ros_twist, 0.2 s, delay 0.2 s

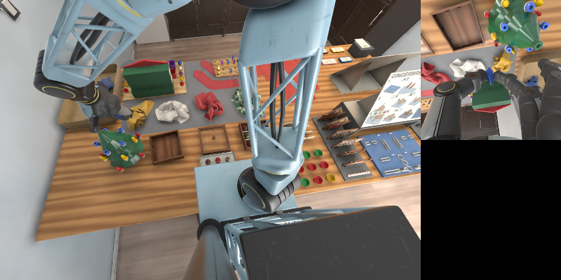R 411 507 1134, 27 7 -96, 17 98 12, 9, tips 0 -19 175, 30 95 176, 0 14 177, -30 97 176. Base. Camera 1 194 1655, 43 -7 -90, -15 -99 0

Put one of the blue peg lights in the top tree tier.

twist: {linear: {x: -0.131, y: 0.205, z: -0.105}, angular: {x: -0.01, y: 0.00, z: 0.07}}
gripper: {position: 0.000}
thumb: {thumb_x: 0.000, thumb_y: 0.000, thumb_z: 0.000}
index: {index_x: 0.000, index_y: 0.000, index_z: 0.000}
middle: {middle_x: 0.000, middle_y: 0.000, middle_z: 0.000}
ring: {ring_x: 0.000, ring_y: 0.000, ring_z: 0.000}
cmd_vel: {linear: {x: 0.000, y: 0.000}, angular: {z: 0.00}}
